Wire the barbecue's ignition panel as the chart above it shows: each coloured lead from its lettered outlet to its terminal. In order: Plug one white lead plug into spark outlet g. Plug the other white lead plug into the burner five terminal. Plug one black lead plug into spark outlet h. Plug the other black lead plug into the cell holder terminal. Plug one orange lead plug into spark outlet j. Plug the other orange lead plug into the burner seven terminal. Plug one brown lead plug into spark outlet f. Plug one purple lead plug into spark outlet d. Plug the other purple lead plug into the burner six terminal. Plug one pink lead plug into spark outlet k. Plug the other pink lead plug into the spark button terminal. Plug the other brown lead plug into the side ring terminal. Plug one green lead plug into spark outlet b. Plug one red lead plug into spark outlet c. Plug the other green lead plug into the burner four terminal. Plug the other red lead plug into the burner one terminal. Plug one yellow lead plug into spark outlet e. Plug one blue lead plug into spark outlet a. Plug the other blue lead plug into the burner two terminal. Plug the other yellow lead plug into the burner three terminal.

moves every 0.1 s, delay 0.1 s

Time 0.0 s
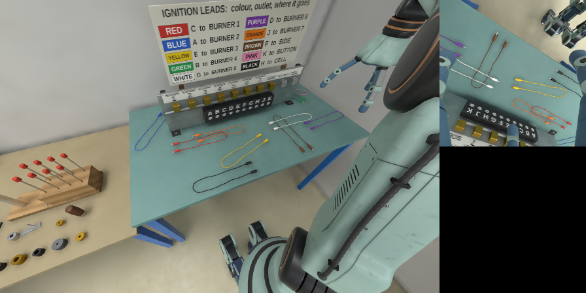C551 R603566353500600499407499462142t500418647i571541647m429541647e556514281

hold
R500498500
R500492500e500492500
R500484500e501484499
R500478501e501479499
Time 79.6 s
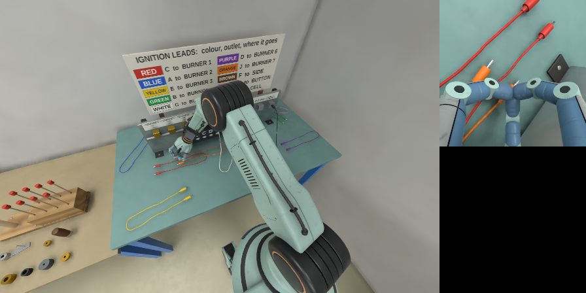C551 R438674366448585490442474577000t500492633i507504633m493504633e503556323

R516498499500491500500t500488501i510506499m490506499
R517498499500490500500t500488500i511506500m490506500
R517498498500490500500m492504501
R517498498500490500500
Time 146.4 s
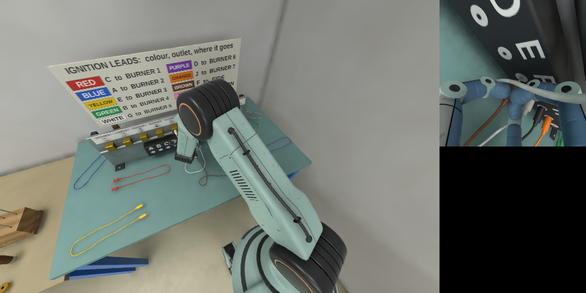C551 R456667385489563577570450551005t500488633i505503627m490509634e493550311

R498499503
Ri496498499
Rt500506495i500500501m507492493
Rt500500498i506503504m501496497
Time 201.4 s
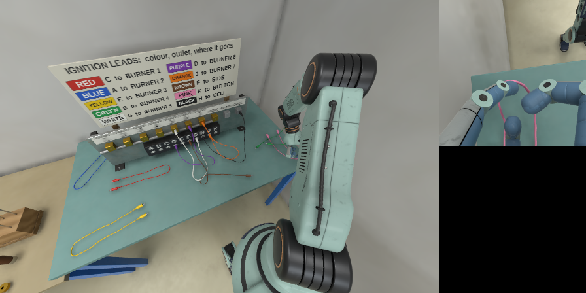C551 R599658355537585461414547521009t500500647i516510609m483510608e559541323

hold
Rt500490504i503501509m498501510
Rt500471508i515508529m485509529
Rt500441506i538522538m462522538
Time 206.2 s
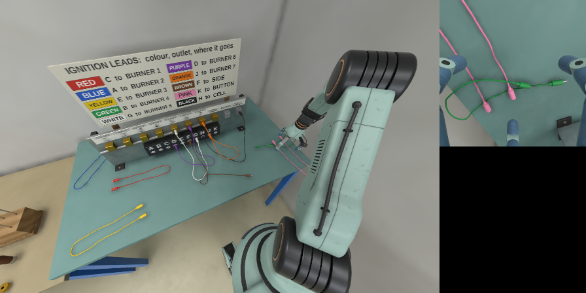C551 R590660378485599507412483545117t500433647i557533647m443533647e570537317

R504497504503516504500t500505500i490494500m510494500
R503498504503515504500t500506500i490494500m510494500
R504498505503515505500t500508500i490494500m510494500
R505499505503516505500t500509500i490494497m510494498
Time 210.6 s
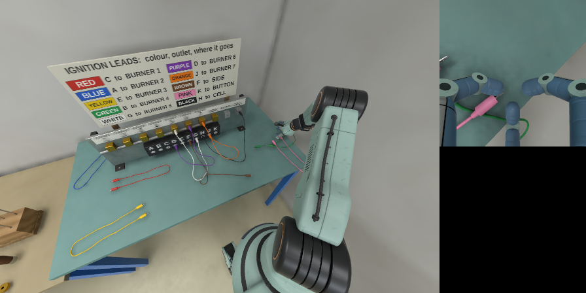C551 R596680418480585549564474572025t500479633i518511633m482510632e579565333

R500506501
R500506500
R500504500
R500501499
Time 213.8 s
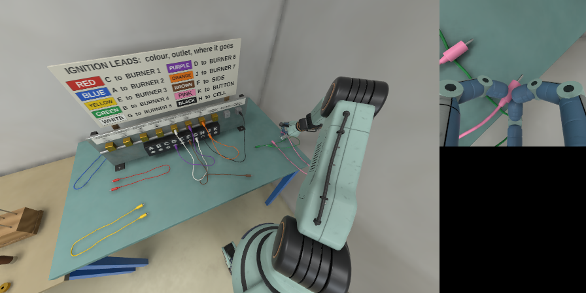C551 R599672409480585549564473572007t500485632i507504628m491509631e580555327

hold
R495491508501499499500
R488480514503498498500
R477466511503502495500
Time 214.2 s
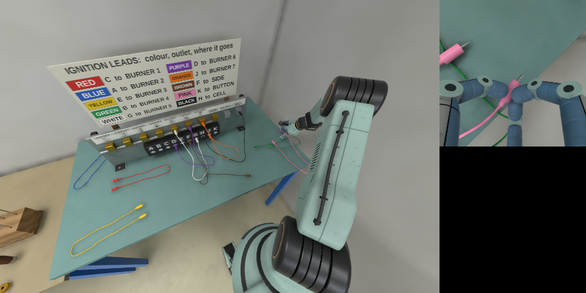C551 R597668412481584551563471572007t500485632i507504628m491509631e578553327

R467456504502506493500
R459455492501508493500
R457460480500510493500
R456467472500511493500t500505497i499499499m504494496
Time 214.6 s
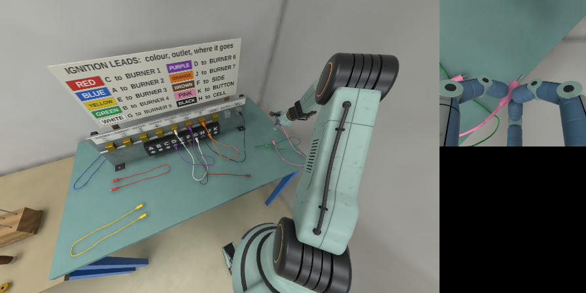C551 R581650410496584554567463564007t500485632i507504628m491509631e562535318

R454473469500510494500t500506496i498499498m505494495
R451479469503508495500i497498498m506493494
R450484471505507496500i498499499
R453491475506505497500t500505497i500500501m503494496
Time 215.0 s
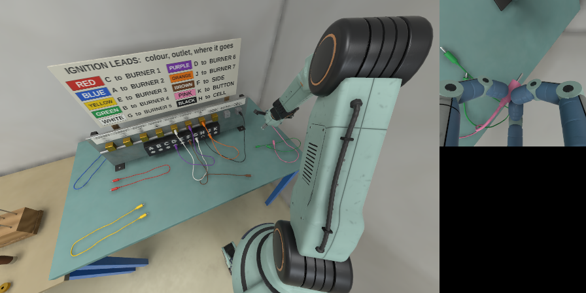C551 R561639397510581557571454553006t500485632i506503627m492509631e547522304

R456497481507502499500i501501502m502494497
R455501485507500501500i502502502m501494497
R447504488508499502500
R440510490509498503500
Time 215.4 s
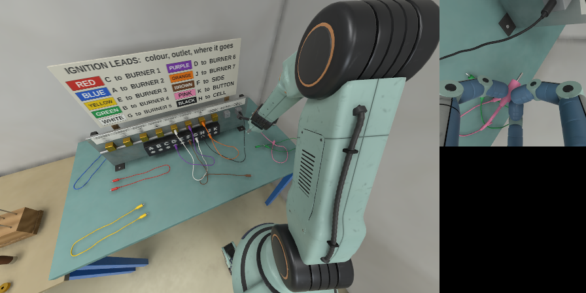C551 R540638390511574566572448547007t500485632i507504628m492509631e538520299

R439518495508497504500
R443525500507496505500i499499500m502494497
R448531505505496505500t500506496i498499499m503493496
R451536509503496504500i497498498
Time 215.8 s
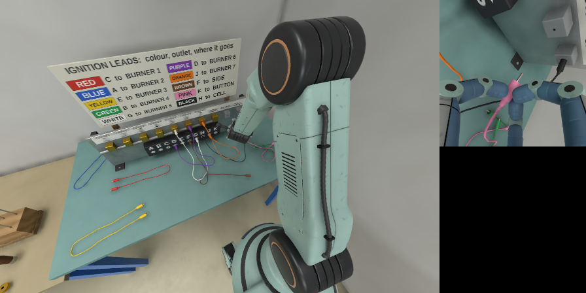C551 R515648390504568574573448544007t500485632i507504628m492509631e526527307

R456541513501495502500m504493495
R463542515499494501500t500507495i498499499
R474536513t500509495i497498499m506492495
R484526509499498500500
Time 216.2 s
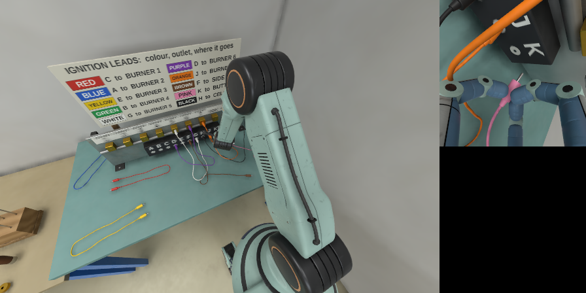C551 R499665395498568574571449549006t500486632i505503627m492509630e515542319

R494513505t500508496i498499501m505492496
R499504502t500507496i500500502m503493497
hold
Ri500500502m504492497
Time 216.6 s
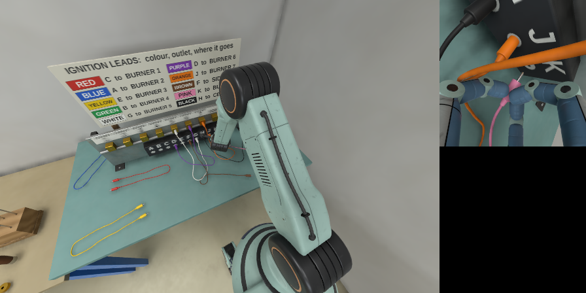C551 R497668397497568573570449550004t500486633i504502627m493510631e514545321

Rt500507496
hold
hold
R508496492499500499500
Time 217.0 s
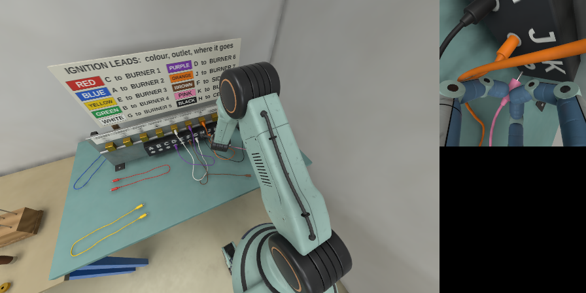C551 R497668397497568573570449550004t500486634i504502628m493510632e514545321

R515491485498502497500t500508495i499500500m504492495
R522483483498505495500
R525479485498506493500t500509494i498499499m505491494
R524477491498507492500t500510494i497498499m506490493
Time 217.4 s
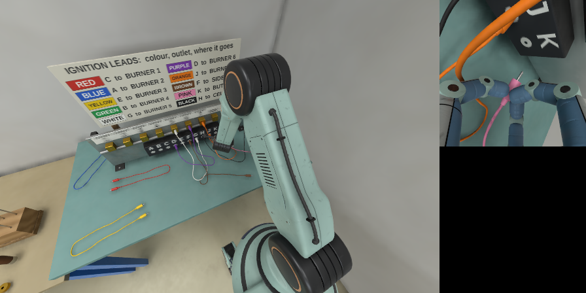C551 R506662390506570571569446547004t500486634i504502628m493510632e517537315

R521478497498508492500t500511493i496498498m507490492
R518479501498508493500
R516479505499508495500t500510493
R514479509499508496500
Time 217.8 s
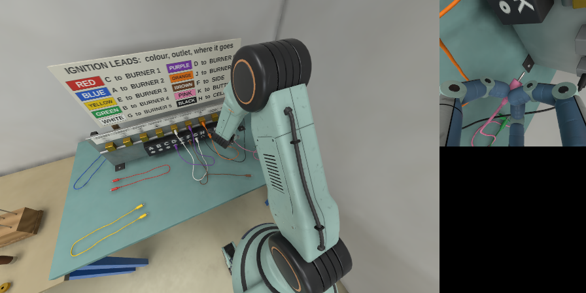C551 R515652390520570568569440541002t500487634i502501627m494511632e520531310

R512480513498508497500t500507495i500501501m503490496
R509481521499508499500
R505482528500507501500
R500489529502505502500i500500501
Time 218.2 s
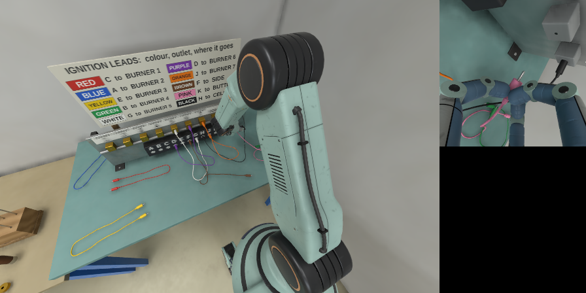C551 R519644398529571564572440534002t500487634i503501627m494511632e522530309

R496497525503502501500t500505496i502502502m500492497
R495500515t500506496i502501502m501491497
R498500505501500500500t500507495i501501501m502491496
R500500500i499500500m503490495
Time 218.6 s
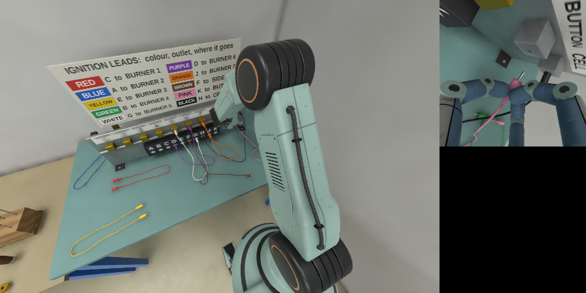C551 R518643405529570565573440531003t500487634i504502628m494511632e521533312

hold
hold
R504493493
R509485485
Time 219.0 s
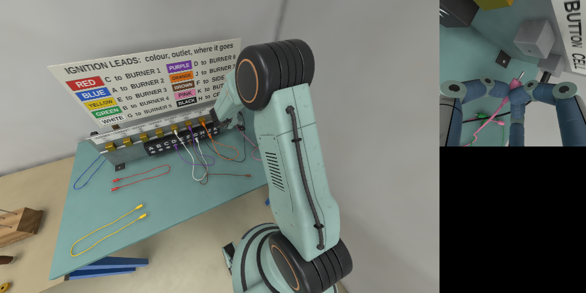C551 R519642404529570566573440531003t500487634i503501628m494511632e522532311

R520478478500501501500
R530475477500501503500
R540477486499499505500t500508494
R547485498498498506500t500509494i498499500m504489494
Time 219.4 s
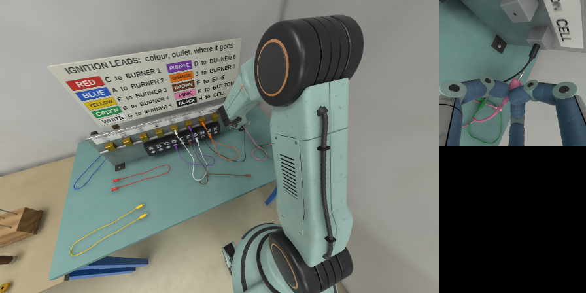C551 R530632396526571566576443531003t500487634i503501628m494511632e530522301

R549497510497498506500t500508495i499500500m503490495
R547507518496497507500
R542515524495496507500
R538521527495495507500
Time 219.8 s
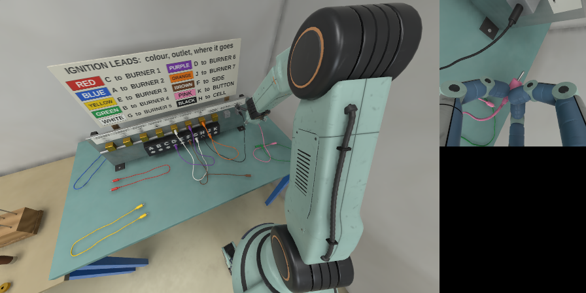C551 R550635403515577562580453538002t500487634i503501628m494511632e541522304

R532526530496493506500
R529529531497493506500t500509494i498500500m504489494
R524532531497493506500t500509493i497499499m505488493
R520535531497492505500t500510493i497499498m506488493
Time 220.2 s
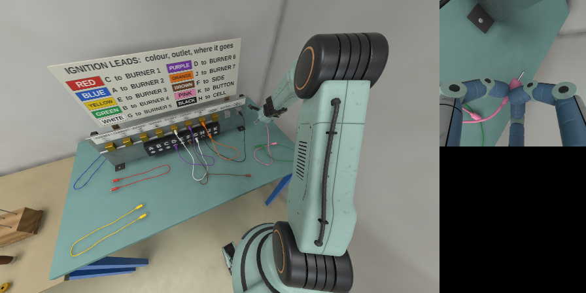C551 R563648415501581558580464548002t500487634i503501628m494511632e551534319

R516538530498492505500
R513541527499493505500
R509544523499495503500
R506545518499496502500
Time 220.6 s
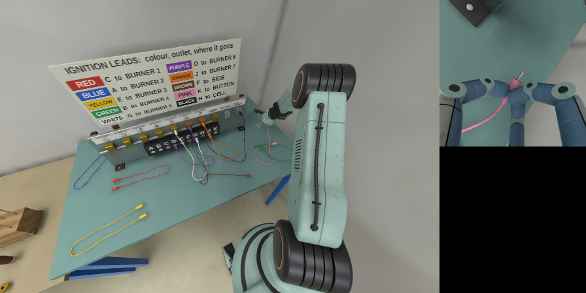C551 R568666426490583555576471557002t500487634i503501627m495510632e559552332

R502538512499498501500
R500529507499500501500
R499519503
R499513501t500508495i500501501m502489496
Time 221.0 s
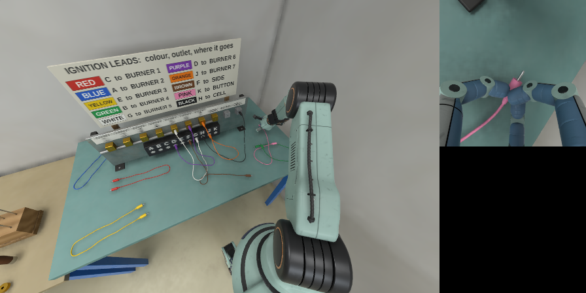C551 R569679429488584553576473559002t500487634i503501627m495511632e561564337

R499508501t500506496i503502502m499491497
R500506500
R500503500m500491497
hold
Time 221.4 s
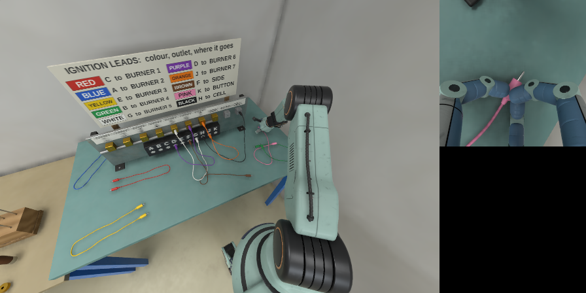C551 R569682429488584554576473559004t500487634i505502629m494510632e561566338

hold
hold
Rt500503498m501496499
Rt500501500m501500500
Rt500498500i502501500m498501500
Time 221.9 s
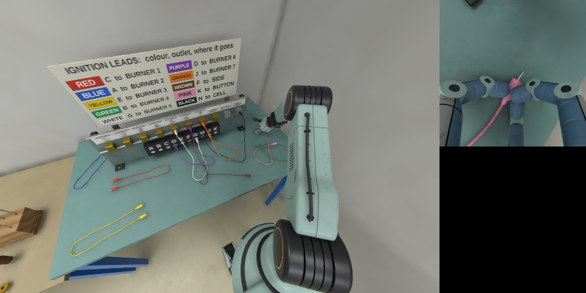C551 R569682429488584554576473559005t500487634i505503629m494511632e561566338

Rt500495500i504502500m496502500
Rt500493499i507504501m493502500
Rt500496499i507505502m493500500
Rt500499499i506504503m495498500
